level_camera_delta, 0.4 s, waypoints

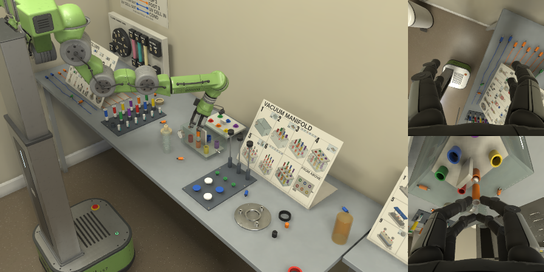R -41 1074 1605, -40 91 1, -3 -1 -100, 10, tips 18 -12 146, 18 14 146, -18 6 143, -18 -6 143. L -999 919 2190, 0 100 -1, 54 0 84, 126, tips 18 74 147, 18 -74 147, -18 -74 147, -18 74 147. Base. Camera 1204, 0 58 82, 100 0 0

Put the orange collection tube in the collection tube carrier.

R500520500500500500490t500510495i500484494m500492496r500508496 L500500500 B500500500
